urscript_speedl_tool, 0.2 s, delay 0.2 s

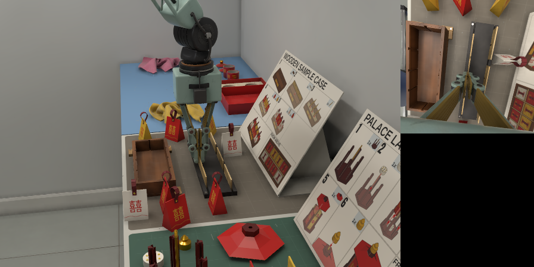R -20 607 1268, 0 100 0, 99 0 15, 2. Camera 651, -1 40 92, 100 3 0

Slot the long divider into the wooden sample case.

speedl(in_tool([-0.001, -0.008, -0.098, 0.00, 0.00, 0.00]), a=5)
rq_move(255)
